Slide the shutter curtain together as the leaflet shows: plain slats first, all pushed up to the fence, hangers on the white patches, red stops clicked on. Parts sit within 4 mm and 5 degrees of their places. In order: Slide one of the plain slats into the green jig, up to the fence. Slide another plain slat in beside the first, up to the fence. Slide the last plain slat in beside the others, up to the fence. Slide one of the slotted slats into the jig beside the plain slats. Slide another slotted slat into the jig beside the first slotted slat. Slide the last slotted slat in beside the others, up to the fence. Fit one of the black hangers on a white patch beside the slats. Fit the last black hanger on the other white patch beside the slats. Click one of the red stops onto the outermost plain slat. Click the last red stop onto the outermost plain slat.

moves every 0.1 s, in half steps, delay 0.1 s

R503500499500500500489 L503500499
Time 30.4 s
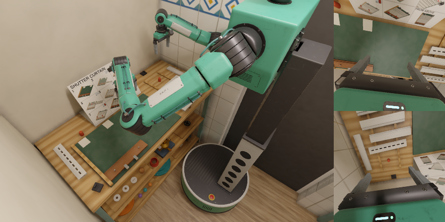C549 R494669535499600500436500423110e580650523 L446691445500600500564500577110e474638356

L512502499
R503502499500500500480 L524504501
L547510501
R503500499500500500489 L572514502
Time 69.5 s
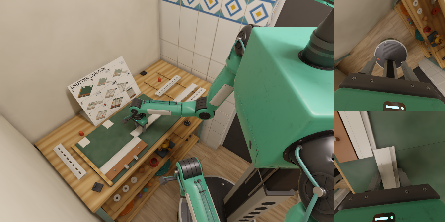C549 R460743422500600500424500565049e551678407 L521707315500600500501500600074e549667227

R478504471
R480504472
R486504479
R491504487500500500515
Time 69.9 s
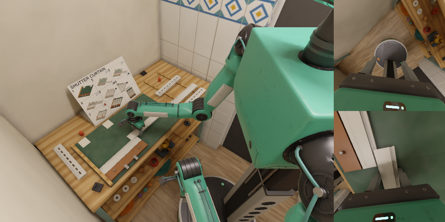C549 R455743416500600500424500565049e546677404 L521707315500600500501500600074e549667227

hold
hold
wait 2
R504498502
R508492506
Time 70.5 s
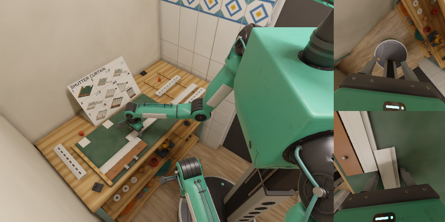C549 R454743414500600500424500565064e545676403 L521707315500600500501500600074e549667227

R517484520
R530480535500498500493
R546484552
R557488569500498500478
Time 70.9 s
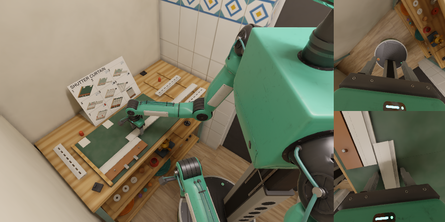C549 R457740418500600500424500565058e549677405 L521707315500600500501500600074e549667227

R570494579e559508547
R575498587500500500477
R574502586
R575502588500500500492
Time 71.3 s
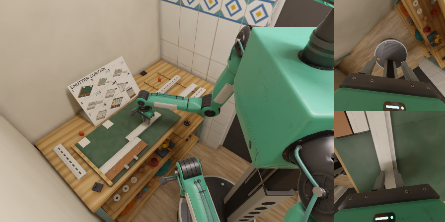C549 R471738435500600500423500564015e562679414 L521707315500600500501500600074e549667227

R574502586
R572502585
R564506574
R552510562e537490534
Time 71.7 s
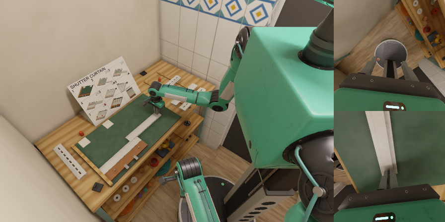C549 R487739454500600500423500564005e575679423 L521707315500600500501500600074e549667227

R533514537
R517518515
R496516494
R483512476
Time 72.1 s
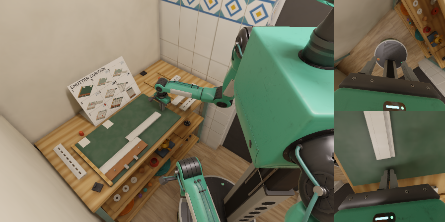C549 R495741463500600500423500564005e580677428 L521707315500600500501500600074e549667227

R469506460
R457502447
R449502437
R441502426
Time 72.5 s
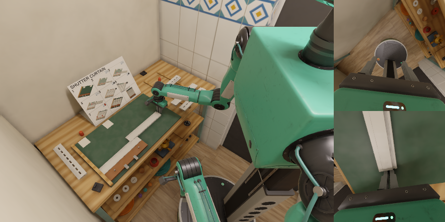C549 R488743456500600500423500564005e575678424 L521707315500600500501500600074e549667227

R435500419
R428500411
R427502413e438496463
R429500413500500500500e437492464
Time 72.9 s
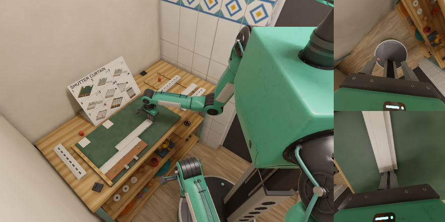C549 R473743438500600500423500564005e563679414 L521707315500600500501500600074e549667227

R434500418
R443500427
R455500442
R464500455
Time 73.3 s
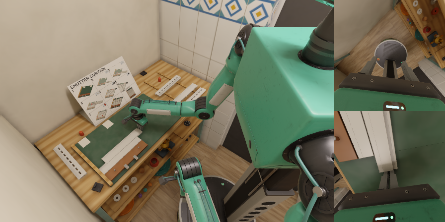C549 R459743420501600500423500564005e550677406 L521707315500600500501500600074e549667227

R478500473
R488500483
R495500491
R497500496
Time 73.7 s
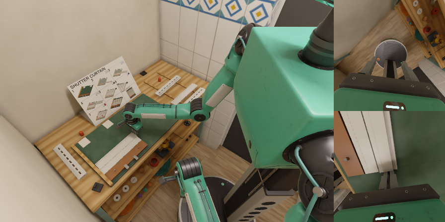C549 R453743413501600500423500564005e544676402 L521707315500600500501500600074e549667227

R499502497
hold
hold
R504500502
R506496505
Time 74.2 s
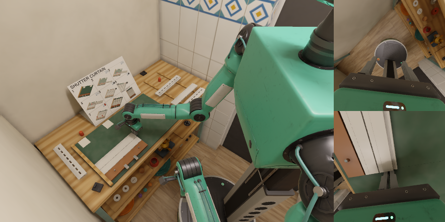C549 R452743413501600500423500564005e544675402 L521707315500600500501500600074e549667227

R513486513
R521474521
R530464530
R539458539
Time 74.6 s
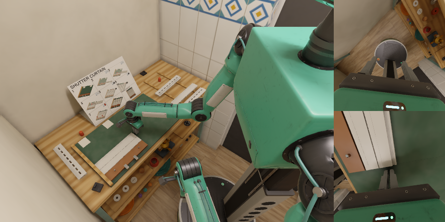C549 R455740415500600500423500564005e546676403 L521707315500600500501500600074e549667227

R550460552e546512534
R562464564
R572472571
R575480578500500500510
